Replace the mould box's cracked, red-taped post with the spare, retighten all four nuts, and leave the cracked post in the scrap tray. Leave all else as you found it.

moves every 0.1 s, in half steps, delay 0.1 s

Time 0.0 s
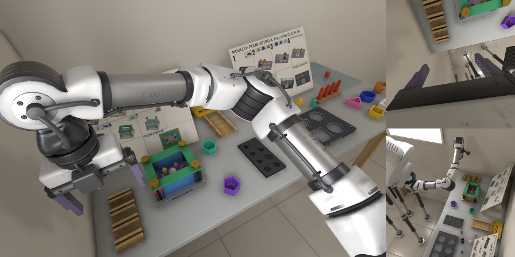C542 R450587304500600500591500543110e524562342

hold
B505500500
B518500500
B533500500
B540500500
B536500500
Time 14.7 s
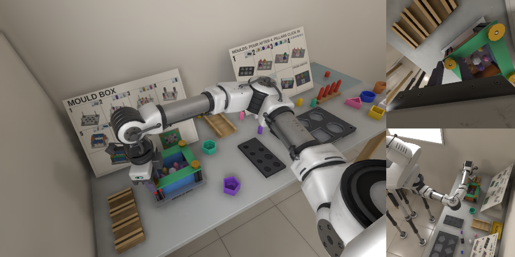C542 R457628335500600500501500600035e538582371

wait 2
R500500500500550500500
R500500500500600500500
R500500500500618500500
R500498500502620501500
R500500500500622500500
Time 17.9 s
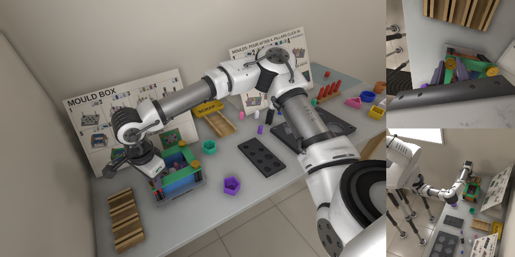C542 R457628335500600500423500563027e540561366

R500500500500450500500
R500500500500404500500
R500500500500384500500
R500500500500380500500e499536512
R500500500500380500500
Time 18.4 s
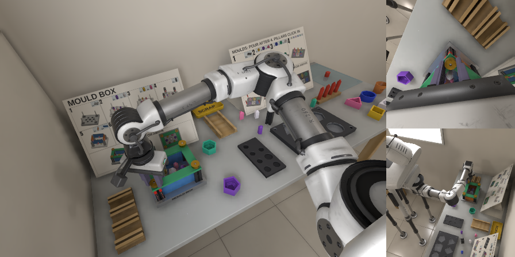C542 R457628335500600500401500510026e540566368

R500500500500380500500
R500500500500378500500
R500498500500378500500
R500498500500380500500
R500498500500380500500e496530505
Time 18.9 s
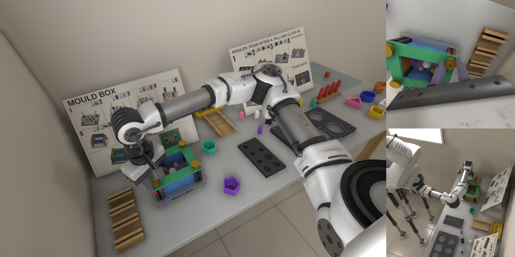C542 R457628335500600500448500415026e539573370

R500498500500378500500
R500498500500378500500
R500498500500380500500
R500498500500380500500
R500498500500380500500
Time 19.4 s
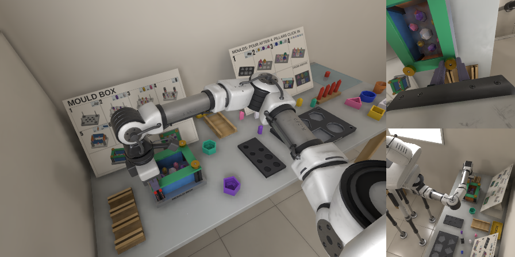C542 R457628335500600500554500416026e538580371

R502498501500380500500
R500498500500378500500e498494499
R500498500500378500500e501484498
R499498502500380500500
R499498502500380500500
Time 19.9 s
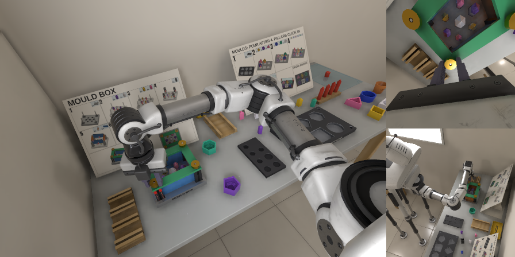C542 R457628335500600500599500512026e538581371

R499498502500378500500
R499498502500378500500e503490500
R499498502500380500500
R499498502502388501514e498496499
R499498502502428501508
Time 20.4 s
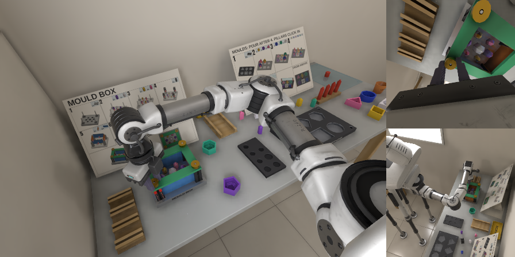C542 R457628335500600500532500595026e538582371

R499498502500474500500
hold
R500500500
hold
hold
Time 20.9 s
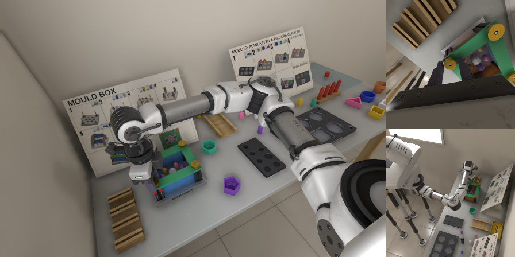C542 R457628335500600500501500600034e538582371

hold
R500500500500550500500
R500500500500600500500
R500500500500620500500
R500500500500620500500
R500500500500620500500
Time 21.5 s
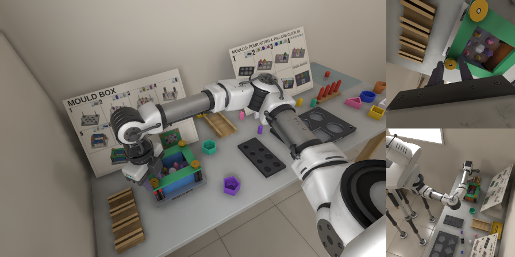C542 R457628335500600500556500583034e538579370

R502500501500620500500
R500498500500620500500
R500498500500622500500
R498500499500622500500
R500500500502620501500
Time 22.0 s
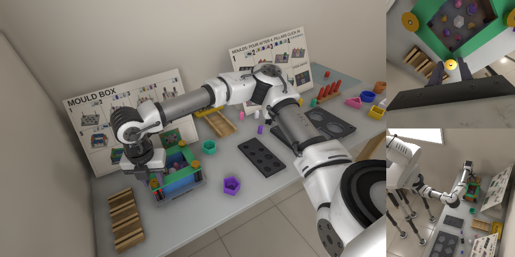C542 R457628335500600500599500486034e539572369

R501500498502620501500e504478495
R500500500500620500500
R500500500499620502500
R500500500500622500500
R500500500500622500500e501494498
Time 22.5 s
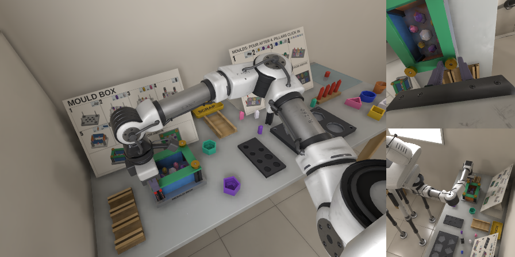C542 R457628335500600500531500405034e540565368

R500500500500620500500
R500500500500620500500e503498500
R500498500500620500500e500508503
R500500500500620500500
R500500500500622500500e499506502
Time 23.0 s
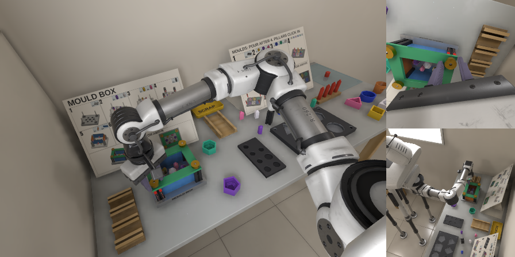C542 R457628335500600500427500431034e540564367

R500500500500622500500e500502500
R500502500500620500500e501488496
R500500500500620500500e500500500
R500498500500612500465e499504502
R500500500500572500500
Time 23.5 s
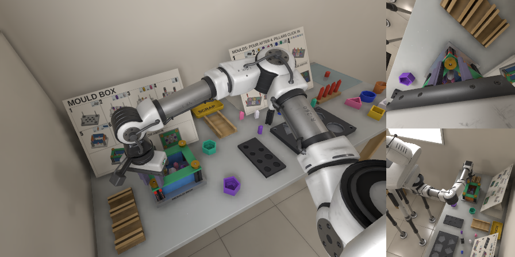C542 R457628335500600500407500536034e541563367

hold
hold
hold
R500500500500500500500
R500500500500492500500
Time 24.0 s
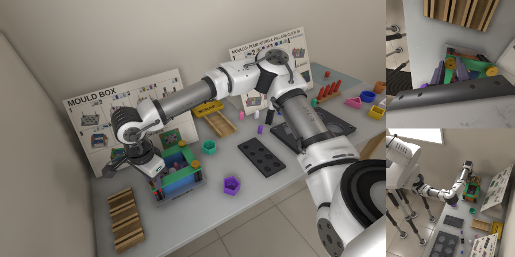C542 R457628335500600500422500563027e541562367

R500500500500450500500
R500500500500406500500
R500500500500384500500
R500500500500380500500e495536509
R499500502500380500500
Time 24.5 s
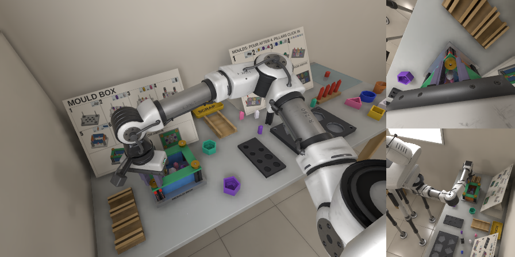C542 R457628335500600500401500510027e540567368

R499500502500378500500
R499500502500378500500
R499500502500380500500
R499500502500380500500
R499500502500380500500
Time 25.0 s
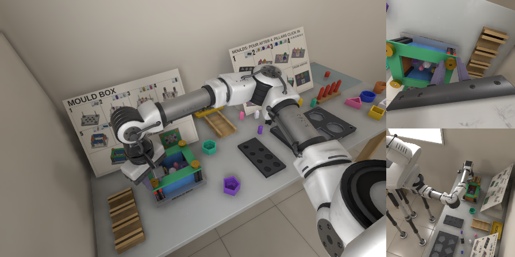C542 R457628335500600500448500415027e539574370

R499500502502378501500e495528503
R499500502500378500500
R499500502500380500500
R500500500500380500500
R500500500500380500500
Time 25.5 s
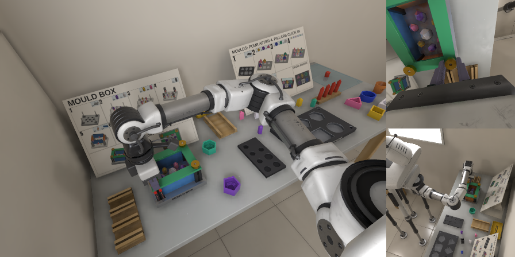C542 R457628335500600500554500416027e538581371

R500500500500378500500e500500500
R500500500500378500500e501486498
R500500500500380500500
R500500500500380500500
R500500500500378500500
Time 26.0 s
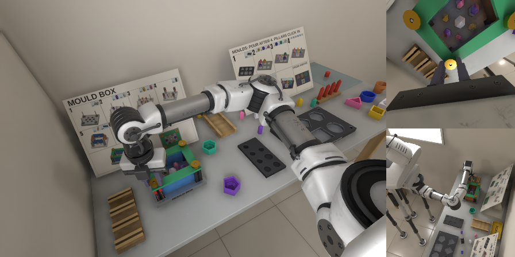C542 R457628335500600500599500512027e538581371

R500500500500378500500e501488498
R500500500500380500500
R500500500500380500500
R500500500500388500514
R500500500500428500508
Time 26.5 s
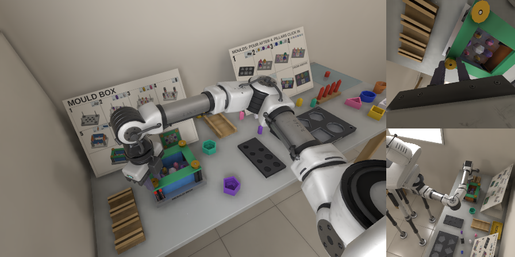C542 R457628335500600500532500595027e538582371

hold
R500500500500496500500
hold
hold
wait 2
R500500500500548500500
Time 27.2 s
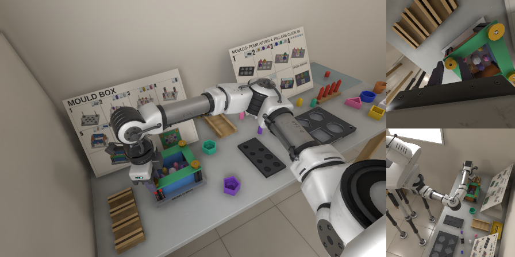C542 R457628335500600500501500600035e538584371

R500500500500596500500
R502500501500614500500
R500500500500614500500
R500500500500614500500
R500500500500616500500
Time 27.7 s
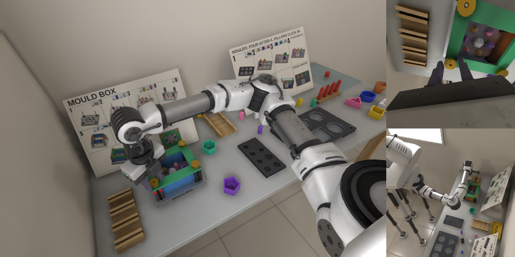C542 R457628335500600500570500571035e538580370

R500500500499616502500
R500500500499614502500
R500500500500614500500
R500500500500616500500
R500500500500616500500
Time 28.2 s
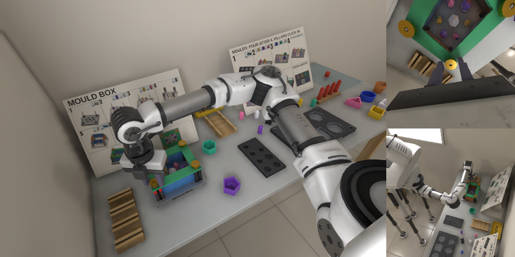C542 R457628335500600500596500473035e539573370

R500498500500614500500
R500498500500614500500
R500500500500616500500
R500500500500616500500
R500500500502614501500e502480494
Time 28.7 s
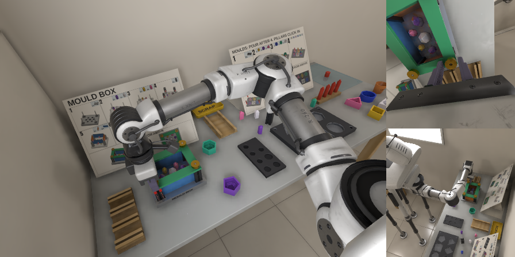C542 R457627335501600500522500402035e540565368

R500500500502614501500e502502501
R500500500500616500500
R500500500499616502500e502504501
R500500500500616500500e500508503
R500502500500614500500e500500500
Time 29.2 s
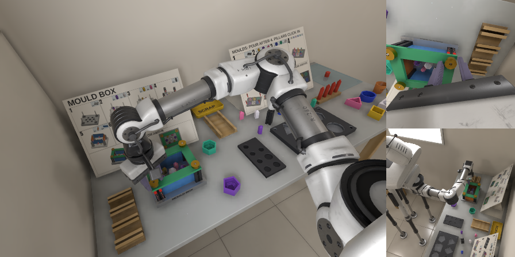C542 R457627335500600500425500434035e540563367

R498500499500606500465e499506502
R501498498500568500500
R500500500500526500500
hold
hold
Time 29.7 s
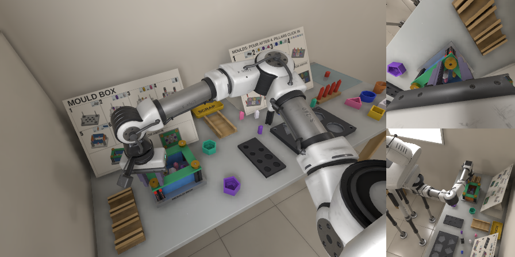C542 R457627335500600500400500501034e540564367

hold
R500500500500492500500
R500500500500452500500e498520506
R500500500500408500500
R500500500500388500500
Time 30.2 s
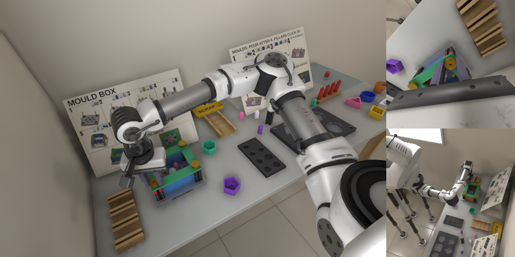C542 R457627335500600500401500487027e540566368

R500500500500386500500
R500500500500386500500
R500500500500384500500
R500500500500384500500
R500500500500386500500
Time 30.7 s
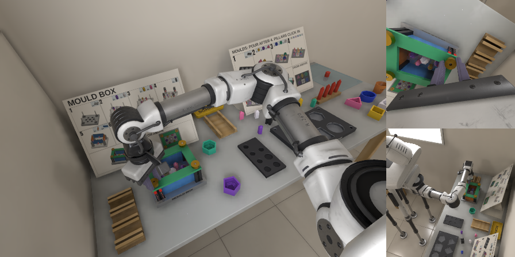C542 R457627335500600500463500407027e539573369

R500500500500386500500e496528505
R500500500500384500500
R502500501500384500500
R502500501500384500500
R502500501500384500500
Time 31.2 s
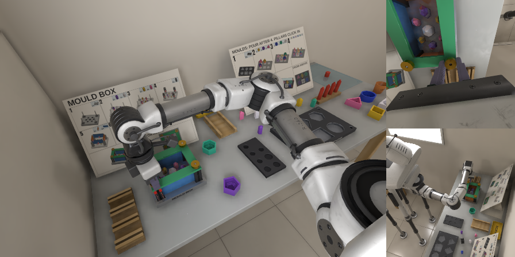C542 R457627335500600500564500423027e538579370

R500500500500386500500
R500500500500386500500e496504499
R499500502500384500500e501488498
R499500502500384500500
R500498503500386500500
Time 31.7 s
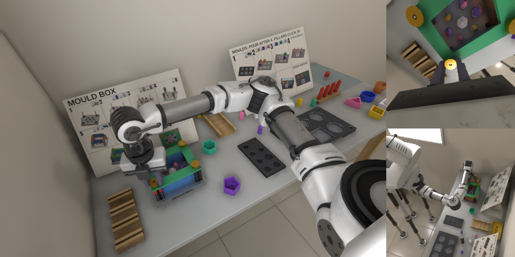C542 R457627335500600500598500519027e538581371

R499496502500386500500
R500496500500384500500e501484498
R500494500502384501500
R500494500502392501500
R500496500500432500500
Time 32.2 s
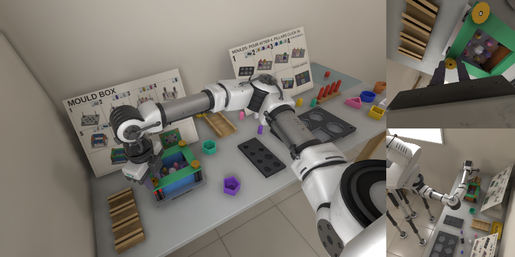C542 R457626335500600500530500595027e538581371

R500498500
hold
hold
R500488500500504500500
R501474498500510500500
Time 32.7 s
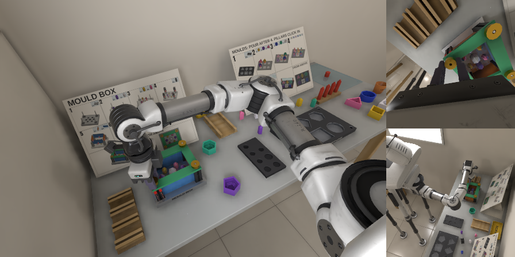C542 R457626335500600500501500600027e538582371

R502458491500524500500
R502452481500542500500
R507462462500570500500
R512482443500594500500e494452488
R513500439500608500500
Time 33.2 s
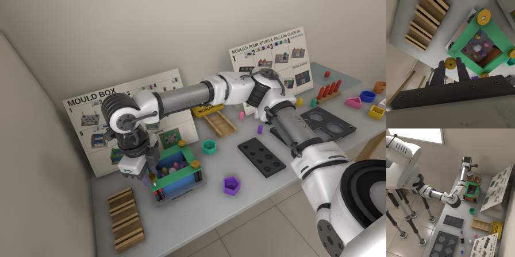C542 R458616331500600500534500594027e537574369

R512512446498614499500
R508524458497614500500
R506536467499614502500
R504548475500614500500
R504554485500612500500
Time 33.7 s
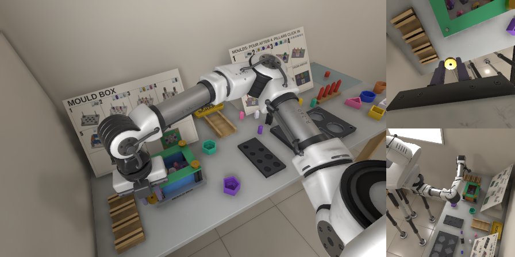C542 R460621318500600500598500519027e535564366

R502554494500598500500
R501548498499578502500e494528508
R500538500499548502500e493544512
R500534500502522501500
R500544500
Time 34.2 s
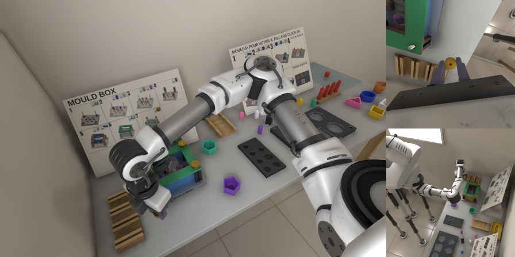C542 R461634315500600499583499444027e534567367

R500558500500502500500
R500556500
R500544500
R500530500
R500522500
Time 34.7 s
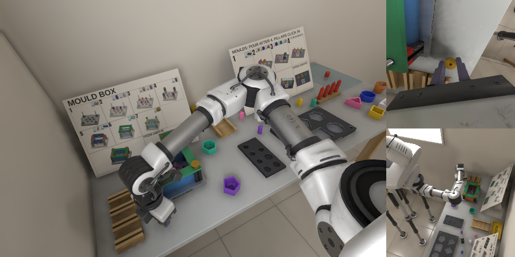C542 R461647315500600500581500441027e532573368

R500512500
hold
hold
R500502500500500500518
hold
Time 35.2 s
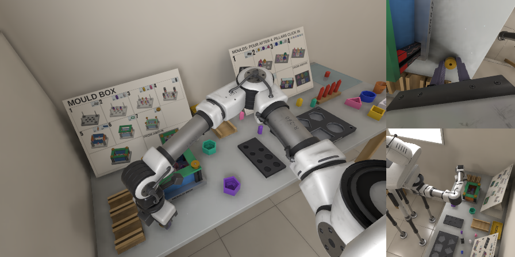C542 R461650315500600500581500441027e531574368

hold
hold
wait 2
R500492500
R500482500
R500464500
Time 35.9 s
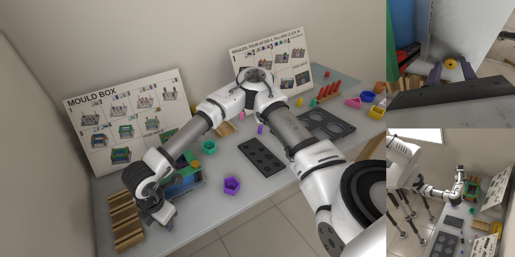C542 R461650315500600500581500441045e531574368

R500442500
R500432500
R500442500
R500456500500508500500
R500466500500522500500
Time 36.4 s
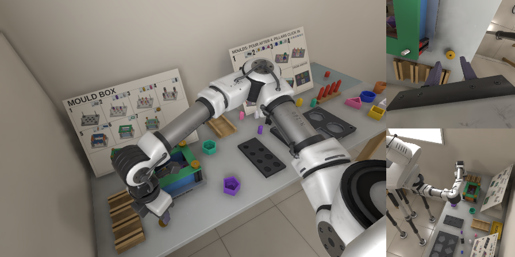C542 R461636315500600500581500441045e534567367

R500460500500546500500
R499444502500572500500e504484495
R498436506500592500500e503498500
R494438513500602500500e504498501
R490446525500608500500e509480495
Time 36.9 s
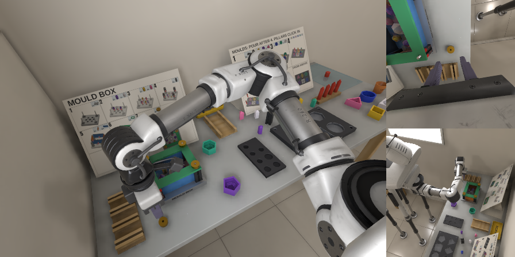C542 R460623316500600500542500409045e535563366

R487456536500610500500e508490499
R484470549500612500500e510488497
R477484561500612500500e508494499
R474494571500610500500e505508504
R473502576500610500500e503504502
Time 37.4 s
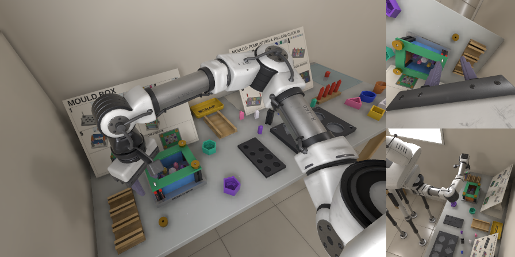C542 R457613327500600500444500417045e538560365

R471504579500610500500e502488497
R470504580500610500500e494504501
R471506579502612501500e492516504
R473510576502612501500e490506500
R478516564500606500500
